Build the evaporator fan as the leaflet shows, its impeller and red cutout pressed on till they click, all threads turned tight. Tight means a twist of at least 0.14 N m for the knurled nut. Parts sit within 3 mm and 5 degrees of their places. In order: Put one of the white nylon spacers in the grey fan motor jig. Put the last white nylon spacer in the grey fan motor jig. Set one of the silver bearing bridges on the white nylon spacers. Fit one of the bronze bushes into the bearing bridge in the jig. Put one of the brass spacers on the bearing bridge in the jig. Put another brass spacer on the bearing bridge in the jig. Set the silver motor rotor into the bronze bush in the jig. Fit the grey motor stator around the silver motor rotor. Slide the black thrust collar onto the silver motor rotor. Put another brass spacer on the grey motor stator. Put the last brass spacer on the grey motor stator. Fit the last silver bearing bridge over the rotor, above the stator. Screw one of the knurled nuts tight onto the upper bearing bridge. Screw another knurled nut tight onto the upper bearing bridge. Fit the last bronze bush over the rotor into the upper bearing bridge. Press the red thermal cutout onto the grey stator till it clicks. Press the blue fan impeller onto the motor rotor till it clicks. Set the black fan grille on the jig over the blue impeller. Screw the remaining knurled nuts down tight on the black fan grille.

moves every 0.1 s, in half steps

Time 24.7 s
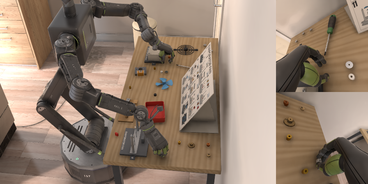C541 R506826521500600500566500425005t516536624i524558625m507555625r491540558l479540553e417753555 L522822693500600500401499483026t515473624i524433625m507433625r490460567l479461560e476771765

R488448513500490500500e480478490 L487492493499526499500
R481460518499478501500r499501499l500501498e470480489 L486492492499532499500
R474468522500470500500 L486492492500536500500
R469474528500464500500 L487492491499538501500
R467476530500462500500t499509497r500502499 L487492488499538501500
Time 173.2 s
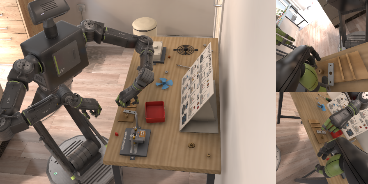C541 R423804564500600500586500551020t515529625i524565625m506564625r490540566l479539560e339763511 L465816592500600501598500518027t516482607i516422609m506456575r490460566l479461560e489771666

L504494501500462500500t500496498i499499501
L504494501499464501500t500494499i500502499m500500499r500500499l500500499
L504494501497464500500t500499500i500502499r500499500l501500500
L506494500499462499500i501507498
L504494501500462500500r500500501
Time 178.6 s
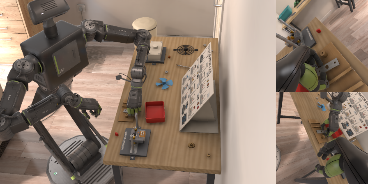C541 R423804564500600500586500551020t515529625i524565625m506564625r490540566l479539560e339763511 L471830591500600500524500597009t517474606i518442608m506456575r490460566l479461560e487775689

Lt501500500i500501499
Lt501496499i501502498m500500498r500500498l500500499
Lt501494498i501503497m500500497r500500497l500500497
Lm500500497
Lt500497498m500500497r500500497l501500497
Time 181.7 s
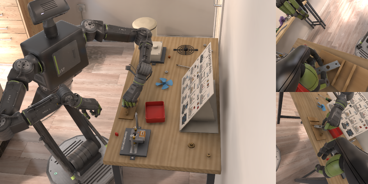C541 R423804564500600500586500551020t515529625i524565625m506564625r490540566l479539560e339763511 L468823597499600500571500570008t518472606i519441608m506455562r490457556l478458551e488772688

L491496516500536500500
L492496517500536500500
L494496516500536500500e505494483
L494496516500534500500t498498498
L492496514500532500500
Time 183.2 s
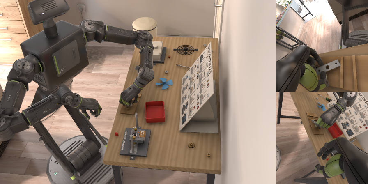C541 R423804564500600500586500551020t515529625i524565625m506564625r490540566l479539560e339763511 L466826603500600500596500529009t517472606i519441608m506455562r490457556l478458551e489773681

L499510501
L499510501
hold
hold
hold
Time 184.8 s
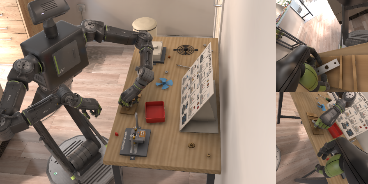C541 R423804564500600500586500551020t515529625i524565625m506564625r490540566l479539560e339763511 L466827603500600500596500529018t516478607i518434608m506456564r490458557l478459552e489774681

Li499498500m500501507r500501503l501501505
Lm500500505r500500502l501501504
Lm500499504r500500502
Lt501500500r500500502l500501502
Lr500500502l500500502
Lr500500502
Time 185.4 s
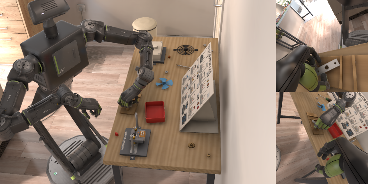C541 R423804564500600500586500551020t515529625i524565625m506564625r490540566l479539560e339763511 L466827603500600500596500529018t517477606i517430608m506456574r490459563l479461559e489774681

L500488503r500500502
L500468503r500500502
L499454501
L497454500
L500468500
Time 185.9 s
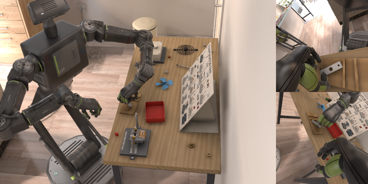C541 R423804564500600500586500551020t515529625i524565625m506564625r490540566l479539560e339763511 L466819603500600500596500529018t517477606i517430607m506456574r490459565l479461560e489771681

L499486501
hold
hold
L499498501
Lt500502504i500496506m500500504
Lt501511514i500485515m499496523
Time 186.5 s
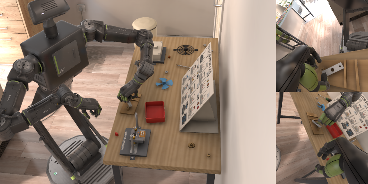C541 R423804564500600500586500551020t515529625i524565625m506564625r490540566l479539560e339763511 L466818603500600500596500529021t517478608i517427612m506457577r490459565l479461560e490770681

Lt502524517i501473516m499473543
Lt498531512i504471509m500448544
Lt498524504i505484503m501444527
Lt497512499i506492499m501465507
Lt499504499m501483500
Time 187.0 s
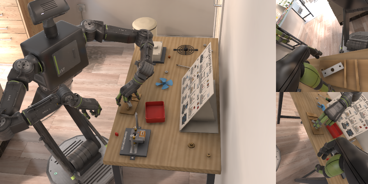C541 R423804564500600500586500551020t515529625i524565625m506564625r490540566l479539560e339763511 L466818603500600500596500529096t516511623i523397625m506398625r490459565l479461560e490770681

hold
hold
hold
L502496504493502505500t500495501i500505500m500506500
L503496508486502509500t500489501i500511500m500512500
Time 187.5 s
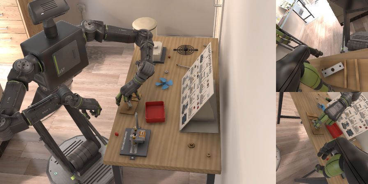C541 R423804564500600500586500551020t515529625i524565625m506564625r490540566l479539560e339763511 L466817603498600497596503528095t515509624i524401626m506397625r490459565l479461560e489771682

L505496513485502513500t500486501m500511500
L505498513485502513500t500487500i500506498m500511499e495502526
L506496511484502512500t499488500i500508499m500512500
L506496511484502512500t499487500i500512500m500512500
L503498511485502513500t500487500i500513500m500512500
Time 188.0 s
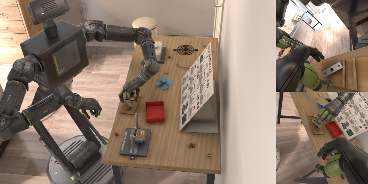C541 R423804564500600500586500551020t515529625i524565625m506564625r490540566l479539560e339763511 L467817605487598484595517525061t515491624i524415625m506415625r490459565l479461560e488772690

L503498511485502513500t500489500i500512500m500512500
L505496510486502512500t500491500i500512500m500512500
L503498508489502509500t500502500i500501500m500501500
L500500503t501496499i500502499m500502499r500500499l500500499
L499504501t500497500i500503500m500504500r500501501l501500500
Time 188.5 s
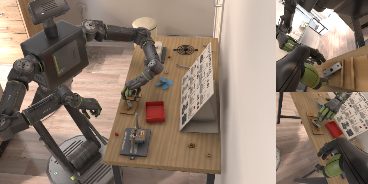C541 R423804564500600500586500551020t515529625i524565625m506564625r490540566l479539560e339763511 L468817607477594474593529521040t515481624i524427625m506426625r490459565l479461560e486774694

L497504500t500496500i500504500m500505500
L497504500t500497500i500503500
L499504501t500497500i500501500
L499504501t500493499i500503500m500503499r500500498l500500498
L499502501t500499500i500500501m500501500r500499500l499500500
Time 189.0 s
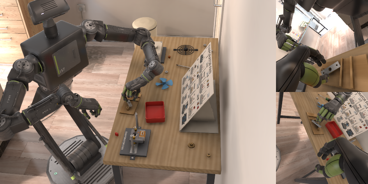C541 R423804564500600500586500551020t515529625i524565625m506564625r490540566l479539560e339763511 L468818607477594474593529521026t515473624i524432625m506432625r490460565l479461559e486775693

L499500501499500501500t500496499i500502499m500503499r500499499l500500499
Lt500502501i500499500m500499501r500500501l500500501
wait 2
Lt500501500
L497500500
L494510497501500496500
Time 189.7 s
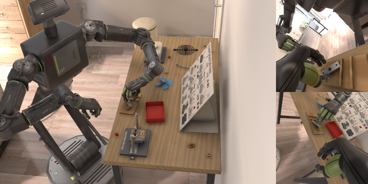C541 R423804564500600500586500551020t515529625i524565625m506564625r490540566l479539560e339763511 L468819607477594474593529521028t515475624i524431625m506432626r490460566l479461560e486775694

L491518495500500494500
L493518496
L494514497500500497500
L496512496
L496510496
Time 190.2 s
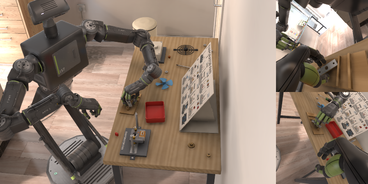C541 R423804564500600500586500551020t515529625i524565625m506564625r490540566l479539560e339763511 L467823606480594474594526521028t515475624i524431625m506432626r490460566l479461560e485777692

L497506500
hold
L499500501
Lt500495500i500505500m500505500
hold
Li500505500m500506500
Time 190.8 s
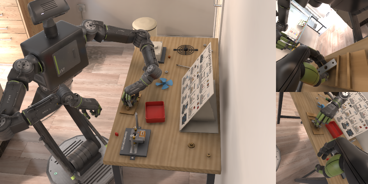C541 R423804564500600500586500551020t515529625i524565625m506564625r490540566l479539560e339763511 L467824605480594474594526521020t515470624i524436625m506436626r490460566l479461560e485777692

Lt500496500i500505500m500506500
Lt500499500i500505500m500506500
Li500501500m500502499
Lt501493498i499502499m500503498r500500499l500500499
Lt502486496i499504498m500505497r500500497l500500497
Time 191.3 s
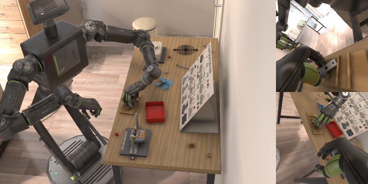C541 R423804564500600500586500551020t515529625i524565625m506564625r490540566l479539560e339763511 L467824605480594474594526521017t515470624i523438625m506439626r490460566l479461559e485777692

Lt502483495i499507498m499507497l501500497
Li499507498r500500497
Li499508498m499508497r500500497l501499498
Ll500500498
Lr500500497l500500498
Lt501485495r500500497l500500498
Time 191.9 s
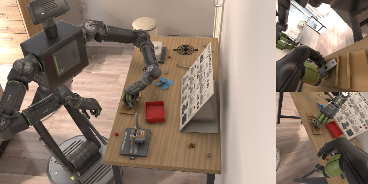C541 R423804564500600500586500551020t515529625i524565625m506564625r490540566l479539560e339763511 L467824605480594474594526521015t515469624i524438626m506439626r491460560l479460555e485777692

L499490499
L497480497r499499498l500499498
L497470494
L497464494
L497462494r500499498l500499499
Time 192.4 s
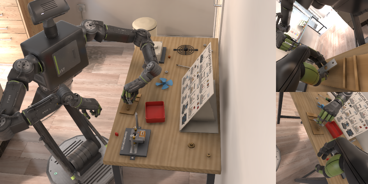C541 R423804564500600500586500551020t515529625i524565625m506564625r490540566l479539560e339763511 L466818604480594474594526521015t515469624i524438626m506439626r490459558l479459552e486776692

L497468494
L500480497
Lr500498499l500500499
L499498501
Le503492500
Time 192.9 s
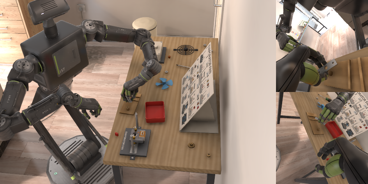C541 R423804564500600500586500551020t515529625i524565625m506564625r490540566l479539560e339763511 L467815603480594474594526521015t515469624i524438626m506439626r490457556l478459551e487775691

hold
hold
L497490494501490501500
L494482489503480500500
L492474482503472500500
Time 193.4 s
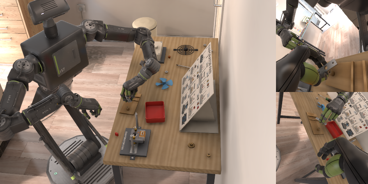C541 R423804564500600500586500551020t515529625i524565625m506564625r490540566l479539560e339763511 L466813602482595473592526530015t515469624i524438626m506439626r490457556l478459551e487773692

L491470478503468500500
L490468475504464501500
L490468475506464500500t500485495i499508497
L490468475506464500500
L489466474506462500500
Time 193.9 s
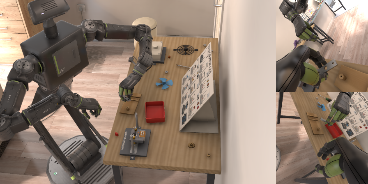C541 R423804564500600500586500551020t515529625i524565625m506564625r490540566l479539560e339763511 L464805595491596474576523560015t514469624i524439625m506439626r490457556l478459551e488769694

L489466474504462501500
L489466474503464500500
L490468475506464500500e509474490
L490468475506462500500e511472483
L490468475504462501500e509478478
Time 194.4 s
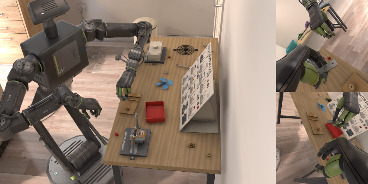C541 R423804564500600500586500551020t515529625i524565625m506564625r490540566l479539560e339763511 L462797588499597477554520582015t514469624i524439625m506439626r490457556l478459551e490763692

L490470475504464501500e509482473
L490474475506464500500
L493476475504462501500
L493478478503462503500
L496480480501462501500
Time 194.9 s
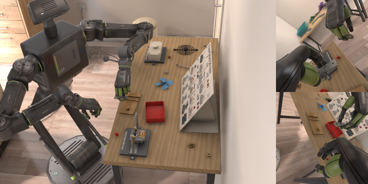C541 R423804564500600500586500551020t515529625i524565625m506564625r490540566l479539560e339763511 L461790581506598482520516597015t514469624i524439625m506439626r490457556l478459551e492760683

L496484480501462501500
L496484480501462501500
L496486480503462503500
L498488482502462504500
L499488480500462503500
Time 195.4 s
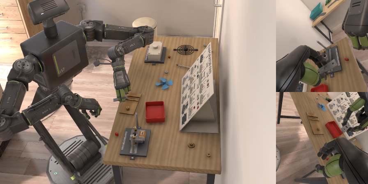C541 R423804564500600500586500551020t515529625i524565625m506564625r490540566l479539560e339763511 L461787575509599487484514598015t514469624i524439625m506439626r490457556l478459551e492759671

L498490482501464501500t503485496
L501492482501464501500e496486448
L502494480501462501500
L503494479501462501500
L503496479503464503500
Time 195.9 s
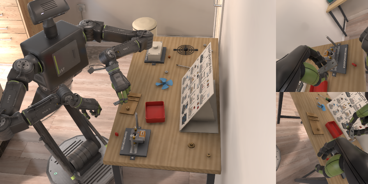C541 R423804564500600500586500551020t515529625i524565625m506564625r490540566l479539560e339763511 L461786569511599492452512587015t515469624i524439625m506439626r490457556l478459551e491756656

L509498476502464504500
L511502470500464503500
L517506464499462504500
L520508461499462504500
L522512461499464504500
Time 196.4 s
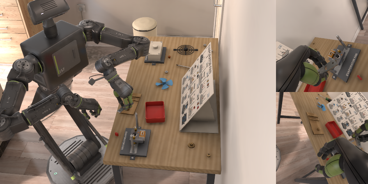C541 R423804564500600500586500551020t515529625i524565625m506564625r490540566l479539560e339763511 L465787561509600496427509567015t515469624i524439625m506439626r490457556l478459551e486757642

L524514459499464504500
L525514461497464503500e475500453
L525516461497464503500e474500454
L525514461499462504500e470504453
L525514461499464504500e467504453
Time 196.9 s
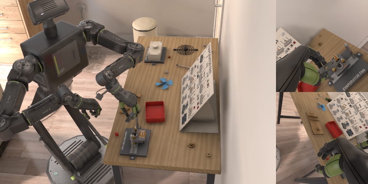C541 R423804564500600500586500551020t515529625i524565625m506564625r490540566l479539560e339763511 L472792548506600498407506535015t515469624i524439625m506439626r490457556l478459551e479758629

L521518468497466503500t501484495e467504456
L516522477497470503500
L511528485499484501500
L507530493500496500500
L503518497
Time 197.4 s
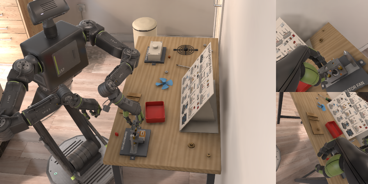C541 R423804564500600500586500551020t515529625i524565625m506564625r490540566l479539560e339763511 L475800542504600499402504519015t514469624i524439625m506439626r490457556l478459551e472760622

hold
L499498501
hold
L499500504
L500506503502496504500
L500512503505494507500
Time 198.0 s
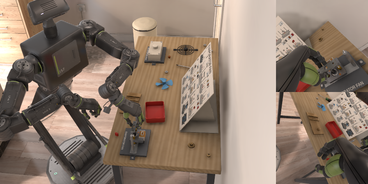C541 R423804564500600500586500551020t515529625i524565625m506564625r490540566l479539560e339763511 L475801542502600500402502517015t514469624i524439625m506439626r490457556l478459551e472761621

L499518501
L499520501
L500518503
L500512503
L500506503
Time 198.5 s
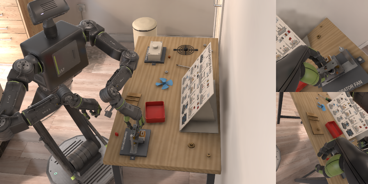C541 R423804564500600500586500551020t515529625i524565625m506564625r490540566l479539560e339763511 L475806542501600501401501517015t514469624i524439625m506439626r490457556l478459551e471764621

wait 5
L500496506
hold
hold
hold
hold
L502498504499500501500
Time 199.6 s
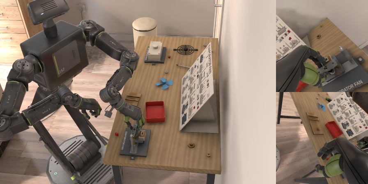C541 R423804564500600500586500551020t515529625i524565625m506564625r490540566l479539560e339763511 L475806542501600501401501517015t514469624i524439625m506439626r490457556l478459551e471764621

hold
hold
hold
L500500503500500503500
L500502503
